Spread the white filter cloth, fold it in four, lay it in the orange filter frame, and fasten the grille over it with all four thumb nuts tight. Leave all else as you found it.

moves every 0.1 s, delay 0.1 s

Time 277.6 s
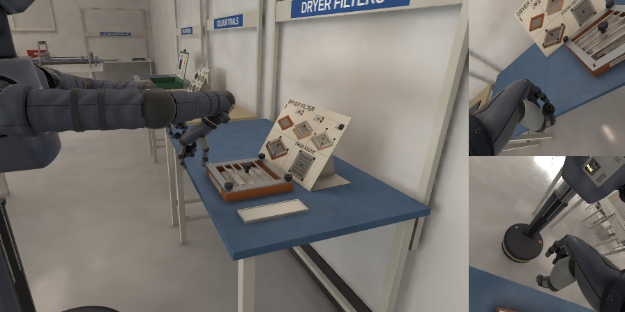C521 R469593484501600500403501478027t514517624i515576625m506543574r490541565l478539560e458536426 L441596573501600500408501460014t515473624i515433625m507456567r490459560l479460554e344550593

B550500500
B546500500
B536500500
B522500500
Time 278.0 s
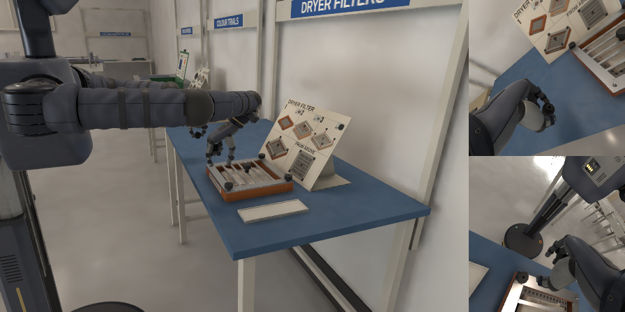C521 R491595491499600500403499478027t514517624i515576625m506543574r490541565l478539560e477536432 L463598580500600500408499460014t515473624i515433625m507456567r490459560l479460554e364550599

hold
hold
hold
L500499500
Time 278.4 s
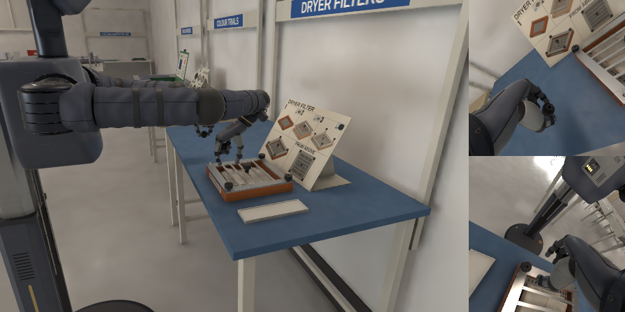C521 R495594492500600500403500478027t514517624i515576625m506543574r490541565l478539560e483536434 L468597581500600500408500460014t515473624i515433625m507456567r490459560l479460554e369550601

hold
hold
hold
hold
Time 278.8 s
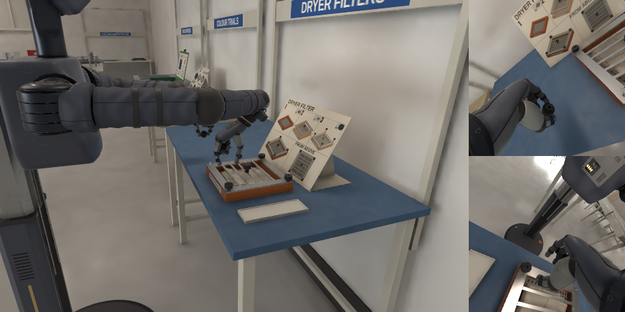C521 R496594492500600500403500478027t514517624i515576625m506543574r490541565l478539560e483536434 L468597582500600500408500460014t515473624i515433625m507456567r490459560l479460554e369550601

L500502498504503501500
L502506497509506503500
L504510494514510504500
L504512493517512505500
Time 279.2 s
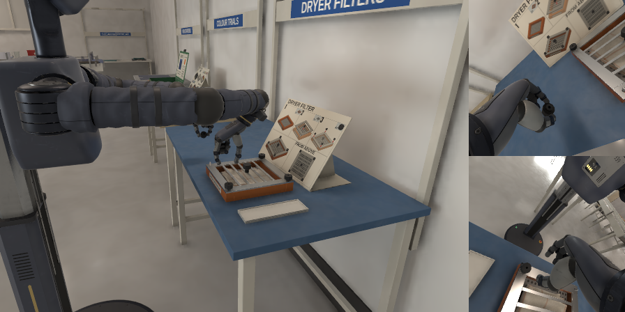C521 R495594492500600500403500478027t514517624i515576625m506543574r490541565l478539560e483536434 L468598581498600507407501464014t515473624i515433625m507456567r490459560l479460554e371551601

L503513492519513505500
L503514492521514505500
L503515492522515504500
L502516492522515502500
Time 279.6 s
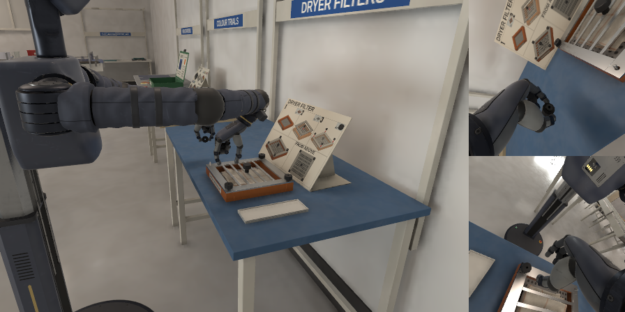C521 R495594492500600500403500478027t514517624i515576625m506543574r490541565l478539560e483536434 L469604579495593536401501484014t515473624i515433625m507456567r490459560l479460554e377556599

L501516493521515501500
L500516494521514500500
L499516495521514498500
L499517497521514497500
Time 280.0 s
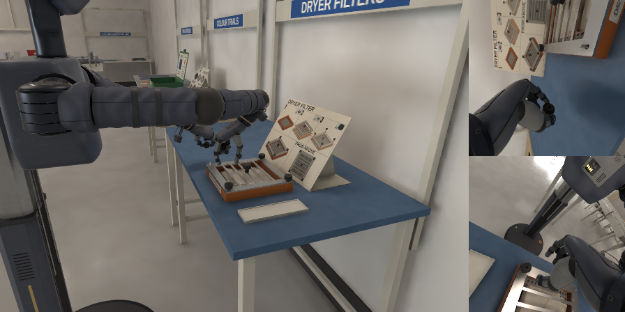C521 R495594492500600500403500478027t514517624i515576625m506543574r490541565l478539560e483536434 L470610577505576564400501507014t515473624i515433625m507456567r490459560l479460554e380561597

L499517498522513496500
L498518498523511496500e501512495
L498519498523507495500
L500518499522503494500
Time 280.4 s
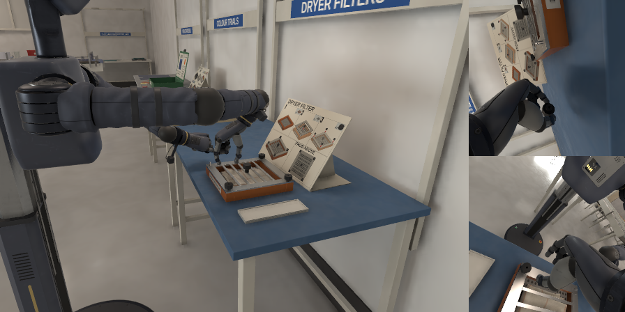C521 R495594492500600500403500478027t514517624i515576625m506543574r490541565l478539560e483536434 L470617577523550583404500527014t515473624i515433625m507456567r490459560l479460554e379566595

L500517499519501495500
L500515499515501496500
L499512499509501497500
L499509499504500498500
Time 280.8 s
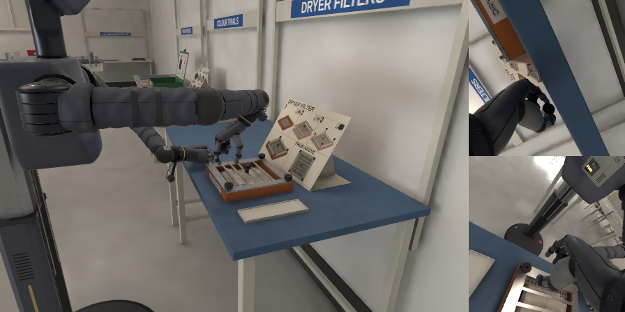C521 R495594492500600500403500478027t514517624i515576625m506543574r490541565l478539560e483536434 L470623577529523593405500530014t515473624i515433625m507456567r490459560l479460554e382575590

L500506500
L500504500
L500502500
hold
